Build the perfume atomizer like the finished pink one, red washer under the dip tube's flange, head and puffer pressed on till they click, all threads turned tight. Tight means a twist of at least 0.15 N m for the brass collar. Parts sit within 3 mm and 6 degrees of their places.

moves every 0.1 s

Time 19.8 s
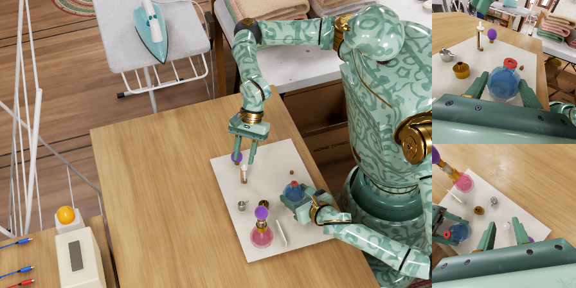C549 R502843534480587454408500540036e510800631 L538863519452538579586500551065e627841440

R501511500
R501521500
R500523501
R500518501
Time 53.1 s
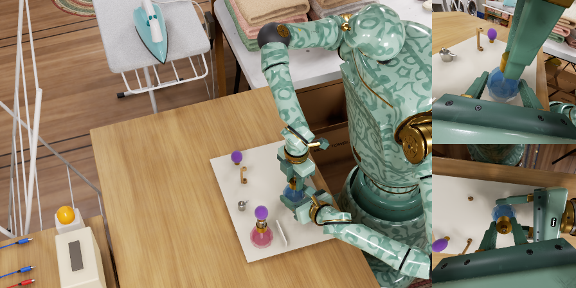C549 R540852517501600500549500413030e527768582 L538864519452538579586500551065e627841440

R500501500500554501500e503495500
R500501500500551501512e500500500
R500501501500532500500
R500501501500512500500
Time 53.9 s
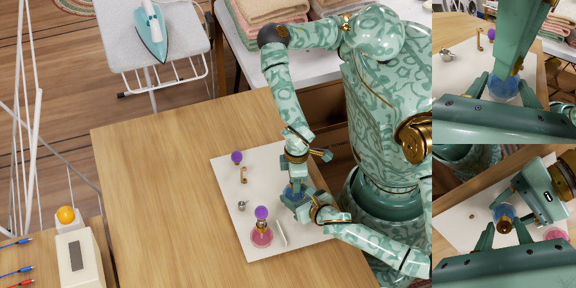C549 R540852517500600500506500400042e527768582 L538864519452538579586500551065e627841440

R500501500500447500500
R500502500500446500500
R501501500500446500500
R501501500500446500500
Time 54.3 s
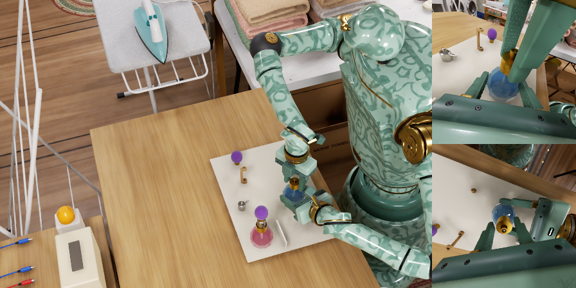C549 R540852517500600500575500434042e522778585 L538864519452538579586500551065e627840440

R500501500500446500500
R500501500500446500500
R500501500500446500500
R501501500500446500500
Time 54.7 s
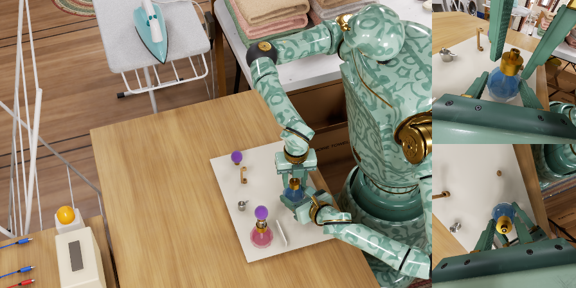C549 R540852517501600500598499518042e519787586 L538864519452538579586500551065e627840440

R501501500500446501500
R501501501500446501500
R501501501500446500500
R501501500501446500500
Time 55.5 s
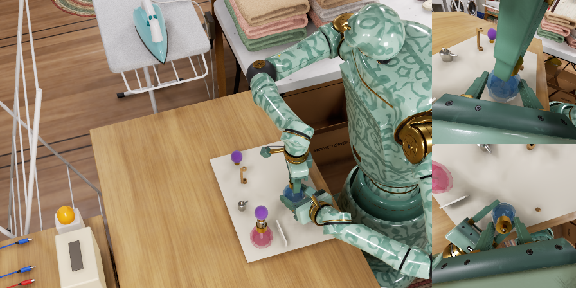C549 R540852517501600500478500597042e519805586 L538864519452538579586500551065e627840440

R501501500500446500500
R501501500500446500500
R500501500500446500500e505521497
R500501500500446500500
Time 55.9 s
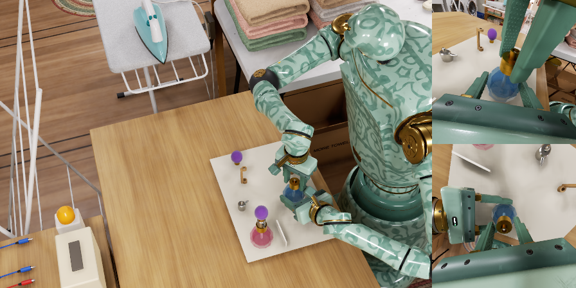C549 R540852517501600500420500560042e521813585 L538864519452538579586500551065e627840440

R500501500500446500500
R501501500500446500500e502505499
R501501501500446500500e500500501
R500501501500450500500e500499501
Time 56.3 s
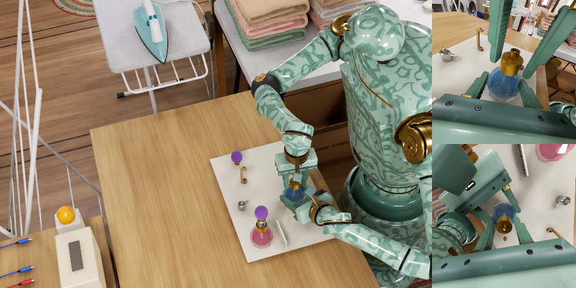C549 R540852517501600501403501474042e522817584 L538864519452538579586500551065e627841440

R500501500500468500500
hold
hold
R500501501499500500460
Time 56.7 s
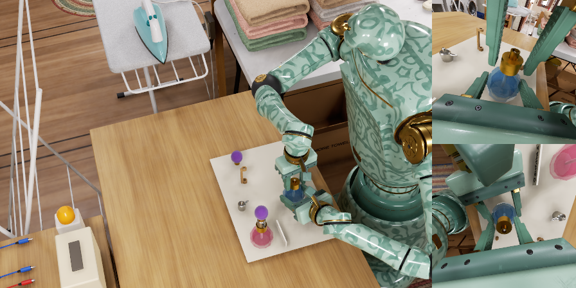C549 R540852517500600501410501456042e522818584 L538864519452538579586500551065e627840440

R500501501499500500460
R501501500500500500460
R501500500500500500490
R501500500500500500490
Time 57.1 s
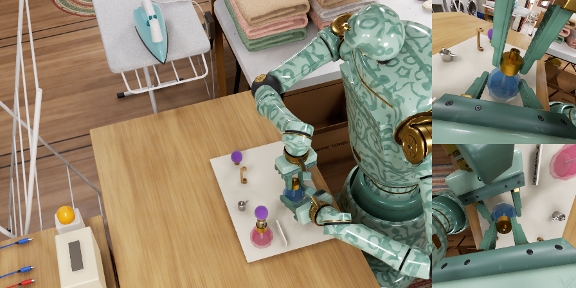C549 R540852517500600500410500456030e522818584 L538863519452538579586500551065e627840440

R501500500500500500490
hold
hold
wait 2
R501501500500522500500
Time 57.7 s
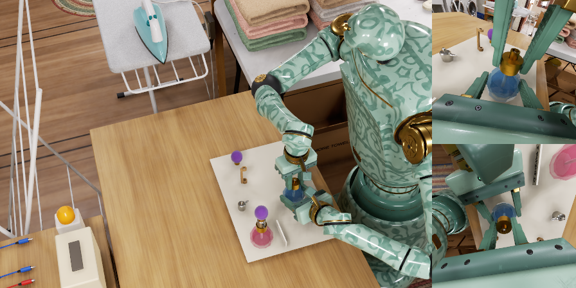C549 R540852517500600500409500459030e522818584 L538863519452538579586500551065e627840440

R501501500500544500500
R501501500500552500500
R501501500500552500500
R501501500500552500500
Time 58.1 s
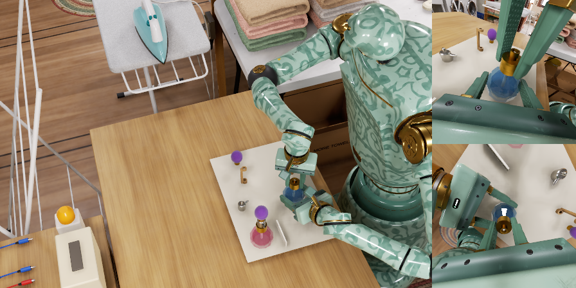C549 R540852517500600500403500525030e520810585 L538863519452538579586500551065e627840440

R501501500500552500500
R500501500500552500500e497482501
R500501500500552500500
R500501500500553500500
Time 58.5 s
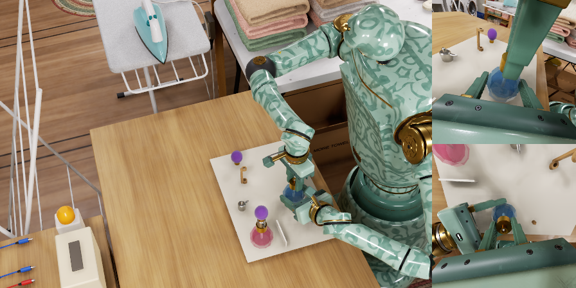C549 R540852517501600500457500590030e518802586 L538864519452538579586500551065e627841440

R501501500500553500500
R500501500500552500500
R500501500500552500500
R500501501500552500500
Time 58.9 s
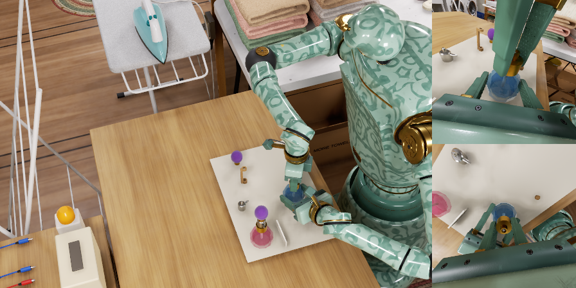C549 R540852517501600500533500594030e518793586 L538864519452538579586500551065e627841440

R500501501500552500500
R500501501500552500500
R500501501501552500500
R500501501501553500500
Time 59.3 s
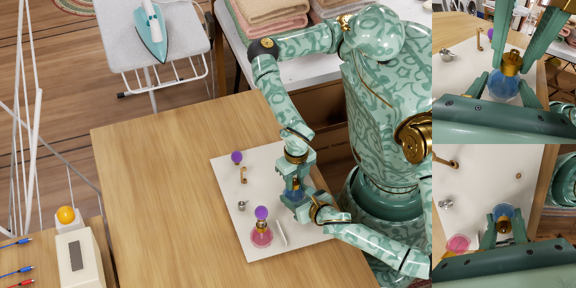C549 R540852517501600500590500545030e520784586 L538864519453538579586500551065e627841440

R500501501501551500500
R500501501500544500500
R500501501500535500500
R500501501500526500500
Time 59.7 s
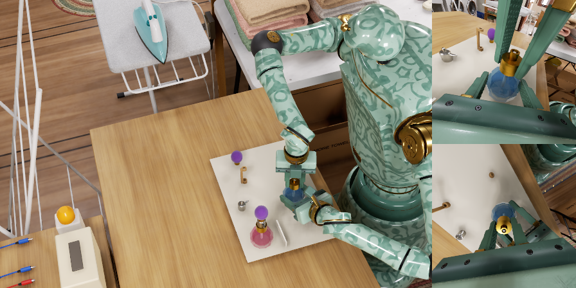C549 R540852517501600500600499490030e523776584 L538864519453538579586500551065e627841440

R500501501501519500500
R500501501500515500500
R500501501500514500500
R500501501500514501500
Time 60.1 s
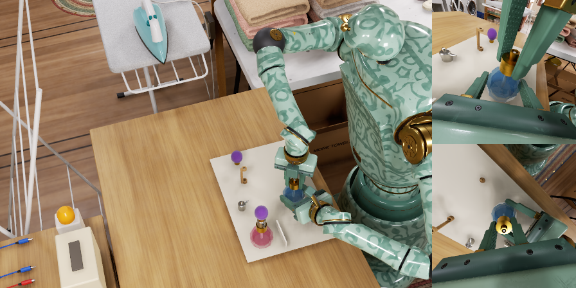C549 R540852517501600500593499463030e524773584 L538864519453538579586500551065e627841440

R500501501500514501500
R500501501500515500500
R500501501500515500500
R500501501501514500500
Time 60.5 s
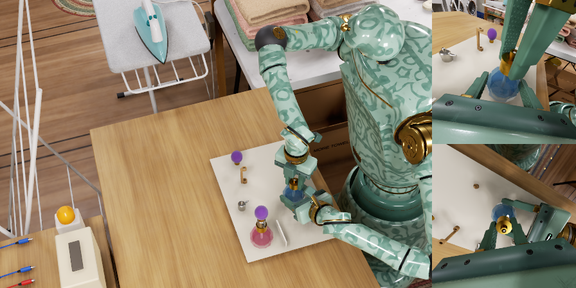C549 R540852517500600500582499443030e525771583 L538864519453538579586500551065e627841440

R500501501501514500500
R500501501500515500500
R500501501500515501500
R500501501500514501500
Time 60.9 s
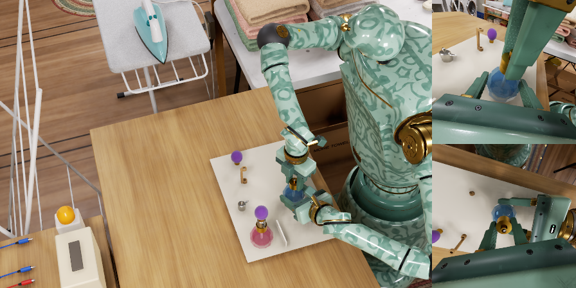C549 R540852517500600500568500426030e527768582 L538863519453538579586500551065e627841440

R500501501500514500500
R500501501500515500500e501499499
R500501500501515500500e498503501
R500501500500515500500
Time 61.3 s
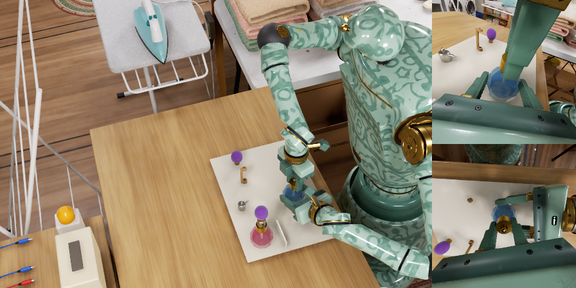C549 R540852517501600500551500414030e527768582 L538863520454538580587500550065e627841440

R500501500500496500500e501498500 L500501500500500500500
Re502497500
hold
L501501500500500500500
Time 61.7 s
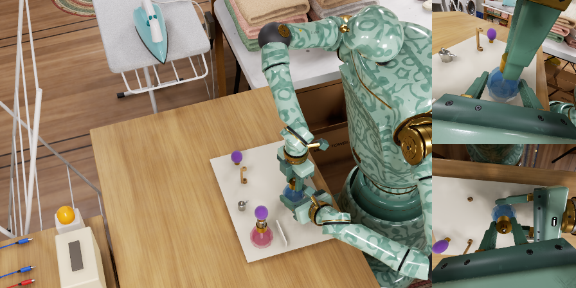C549 R540852517501600500556499417030e528768582 L538864520453538580586500551065e626841439

hold
R501501501500504501500
R501501501500515500500e499500501
R500501500500520500500e498503500
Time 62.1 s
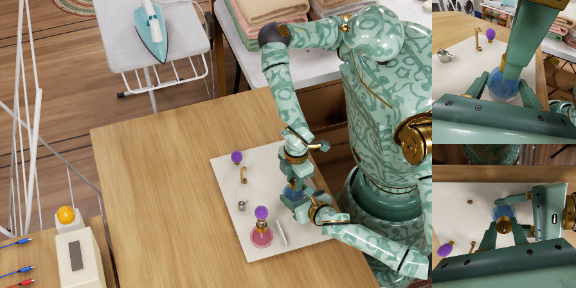C549 R540852517501600500549500413030e528767582 L538863520454538580587500549065e626841440

R500501500 L500501500
hold
R501501500500502500500
hold
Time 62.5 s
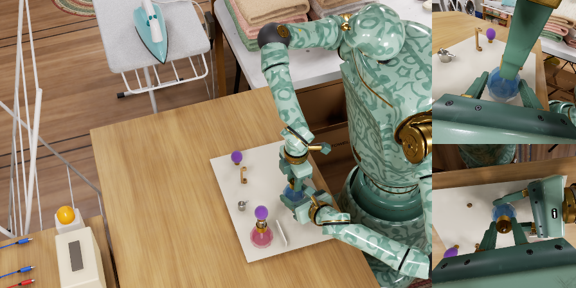C549 R540852517500600500540500408030e528768582 L538864520454538580587500550065e627840440

hold
R500501500500512500500
R500501500500521500500e499501501
R501501500500516500500
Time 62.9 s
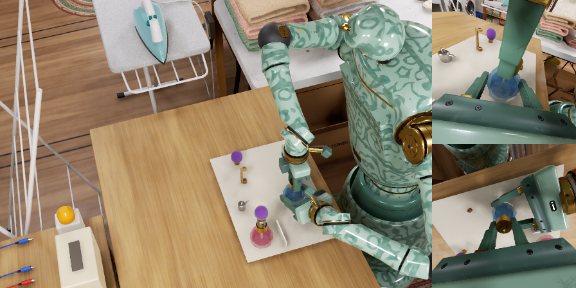C549 R540852517500600500523500403030e528768582 L538863520453538580586500550065e627841440

R501501500500507500500
hold
hold
R500501500500507500500
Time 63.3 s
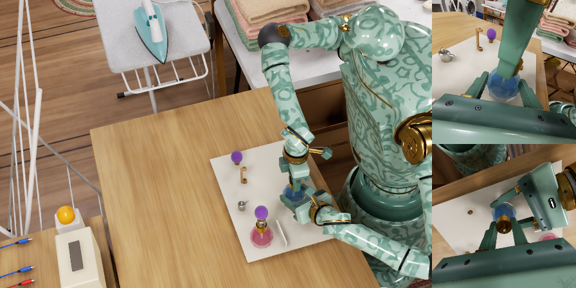C549 R540852517500600500519500402029e528768582 L538863520453538580586500551065e627841440

R500501500500513500500e500499501
R501501500500511500500
hold
R501501500
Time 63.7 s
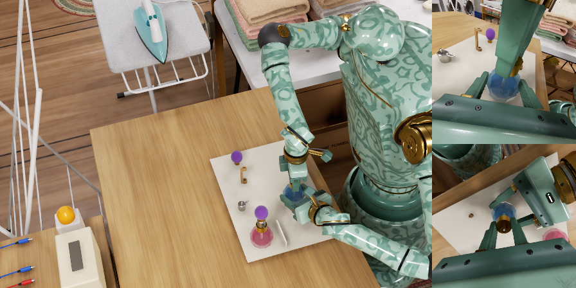C549 R540852517500600500508500400029e528768582 L538863520454538580587500549065e626841440

hold
R501501500500502500514
hold
hold
hold
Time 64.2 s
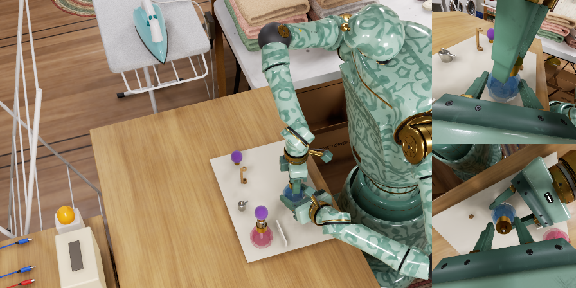C549 R540852517500600500507500400043e528768582 L538864520453538580586500551065e627841440

R500498500
R500488500
R499476500500497500500
R495467500500486500500
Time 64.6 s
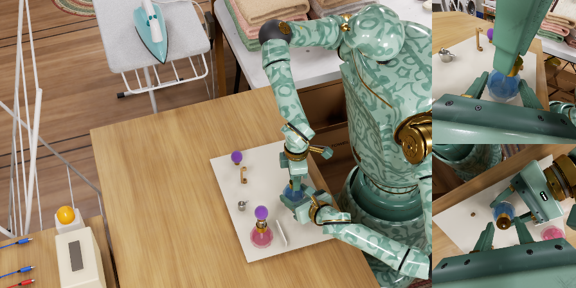C549 R540847517500600500508500400043e528765583 L538864520453538580586500551065e627841440

R490466499500474500500
R486481498500462500500
R483498497500454500500
R481507496500451500500
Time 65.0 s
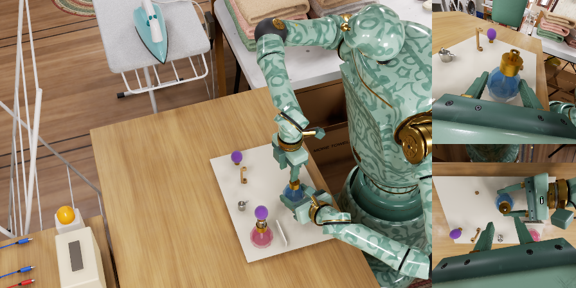C549 R535838516500600500549500413043e525769586 L538864520453538580586500551065e627841440

R481508496500451500500
R482507497500450500500
R482507497499450500497
R481507497499450501500
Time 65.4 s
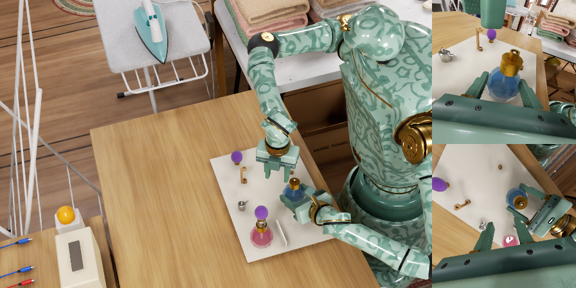C549 R526841515501600499597499477040e520781587 L538864520453538580586500551065e627841440

R481508497500451501500
R482507496500451501500
R482507496500450500500
R482507497500450500500
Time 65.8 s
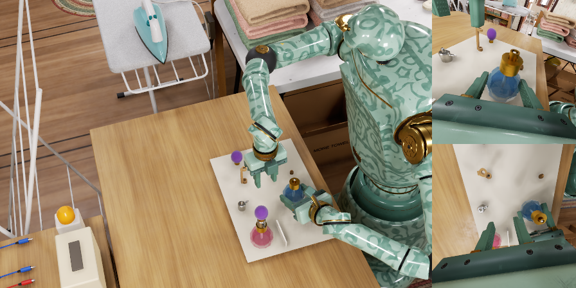C549 R518843513501600499591499540040e519792586 L538864520453538580586500551065e627841440

R482507497500451501500
R482507497499451501500
R482507496499451500500
R482507496500450500500
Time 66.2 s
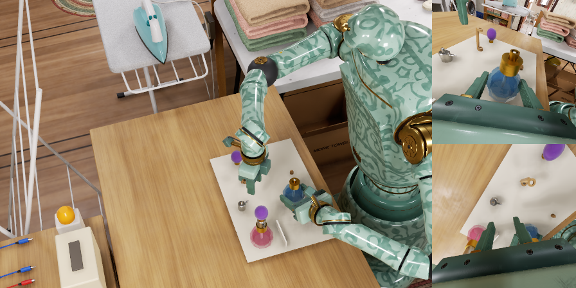C549 R509846512502600499533500595040e520801583 L538864520453538580586500551065e627841440

R482508497500451501500
R483513497499453501500
R484519497499457501500
R490524498500472501500
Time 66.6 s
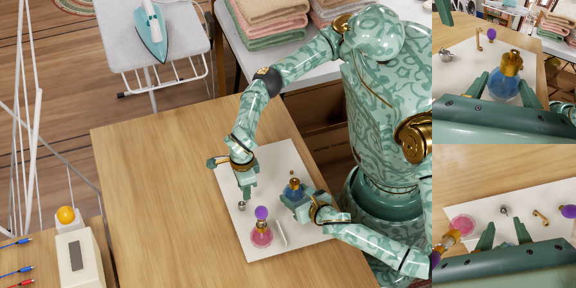C549 R502852511502600500465501594040e523808578 L538864520453538580586500551065e627841440

R496524499500488501500
R499516499
hold
hold
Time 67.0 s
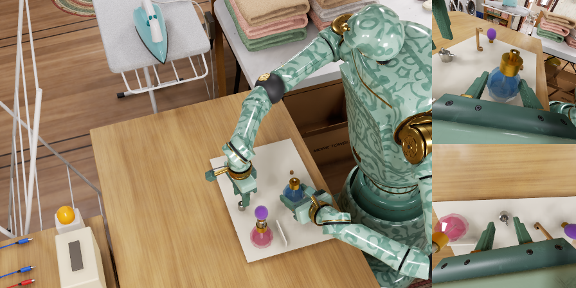C549 R501858510501600500455500589040e525812578 L538864520453538580586500551065e627841440

hold
R500508501
R500515501
R500520500
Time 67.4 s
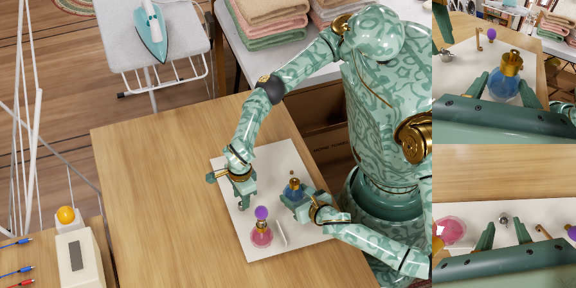C549 R500862510501600500455500589040e525813578 L538864520453538580586500551065e627841440

R500520500
R500516500
R500511501
R501506500
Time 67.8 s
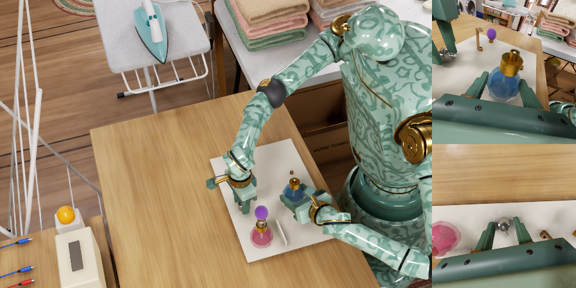C549 R500868510501600500455500589040e526817578 L538864520453538580586500551065e627841440

R500503500
hold
hold
R501501500500500500460
hold
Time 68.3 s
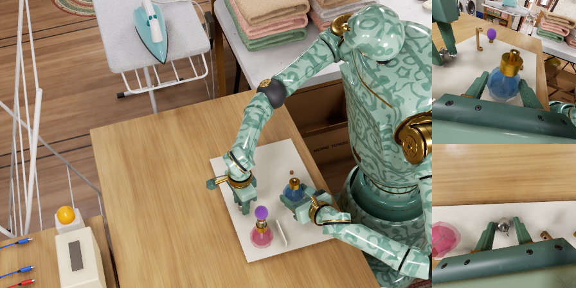C549 R500869510501600500455500589038e526817578 L538864520453538580586500551065e627841440

hold
hold
hold
hold
R501487501500501500500
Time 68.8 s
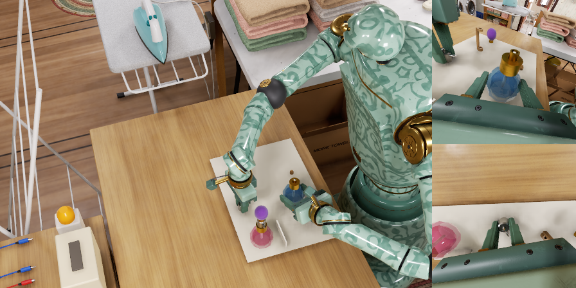C549 R501868510501600500455500589022e526817578 L538864520453538580586500551065e627841440

R503473501500505500500
R513465503499519501500
R525465504500534500500e487478514
R532469506500544500500
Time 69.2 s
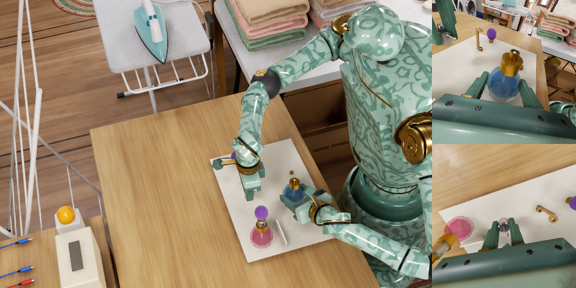C549 R507853511500600499489501599022e522811581 L538864520453538580586500551065e627841440

R536475507500549499500
R538478507500551499500
R538479507500552498500
R537479507500552498500
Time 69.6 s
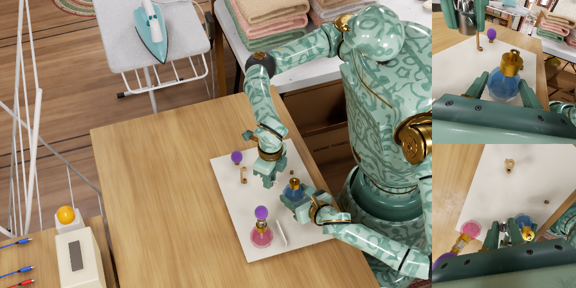C549 R523843514500600499559501580022e518798586 L538864520453538580586500551065e627841440

R537479507501552499500
R537481507501551499500
R535487506500548499500
R524504505500534499500
